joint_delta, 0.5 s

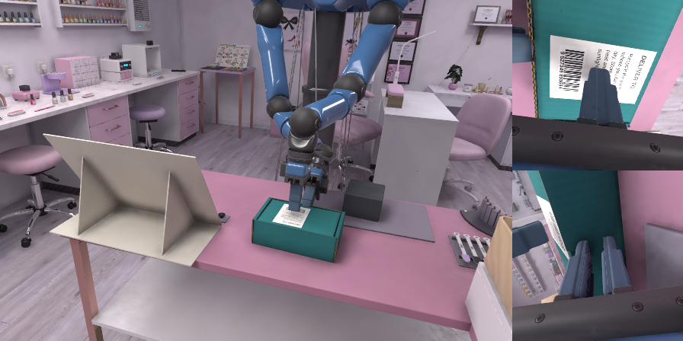R joints -41 16 64 -63 -46 -13, 614 63 47, 90 -6 -44, -44 3 -90, 16. L joints -16 48 41 -2 -81 -77, 701 43 97, 15 -1 -99, 99 -6 15, 0. Torso joints 708. Base. Camera 1536 164 546, -89 -25 -39, -28 96 4

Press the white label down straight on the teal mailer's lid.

R500501498500501500500 L496444575503468503501 B500500500
